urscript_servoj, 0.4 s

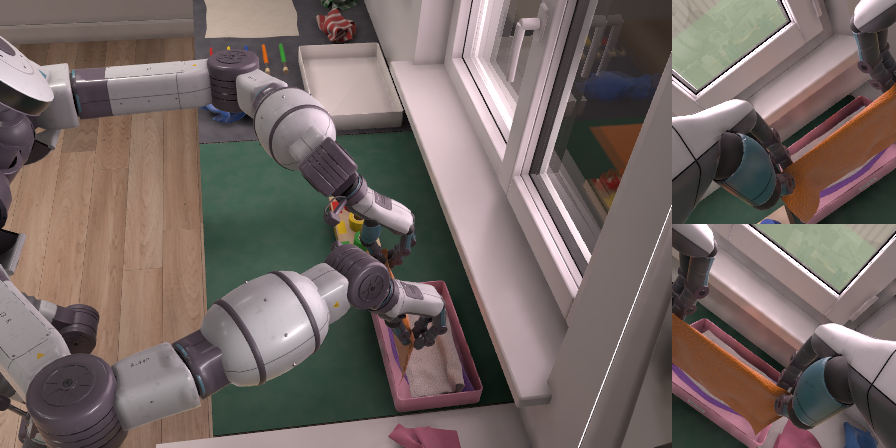R joints 137 55 -96 88 81 -57 25, 904 -320 186, 4 1 -100, 97 22 4, 0, tips 21 52 152, 29 71 154, 6 69 153. L joints 126 14 -80 83 53 -85 68, 881 -123 186, 3 0 -100, -100 -1 -3, 0, tips 22 -48 151, 30 -68 154, 6 -69 153. Torso joints 285. Base. Camera 675 -1175 1287, 7 72 -69, 100 -6 4
servoj([2.3886, 0.9519, -1.6761, 1.5341, 1.4154, -0.9889, 0.4300]) # right
rq_move(255) # right
set_thumb([0.021, 0.052, 0.152]) # right
set_index([0.029, 0.071, 0.154]) # right
set_middle([0.006, 0.069, 0.153]) # right
servoj([2.2004, 0.2434, -1.3981, 1.4554, 0.9218, -1.4871, 1.1893]) # left
rq_move(255) # left
set_thumb([0.022, -0.048, 0.151]) # left
set_index([0.030, -0.068, 0.154]) # left
set_middle([0.006, -0.069, 0.153]) # left
set_torso([0.285])
set_base([0.000, 0.000, 0.0000])

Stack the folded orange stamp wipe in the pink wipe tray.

servoj([2.3586, 0.9419, -1.6980, 1.5223, 1.3776, -0.9270, 0.4461]) # right
set_thumb([0.023, 0.063, 0.148]) # right
set_index([0.029, 0.062, 0.151]) # right
set_middle([0.006, 0.068, 0.152]) # right
servoj([2.1766, 0.2486, -1.4294, 1.4515, 0.8767, -1.4369, 1.2071]) # left
set_thumb([0.023, -0.058, 0.148]) # left
set_index([0.030, -0.060, 0.150]) # left
set_middle([0.006, -0.066, 0.152]) # left
set_base([0.000, 0.000, 0.0001])
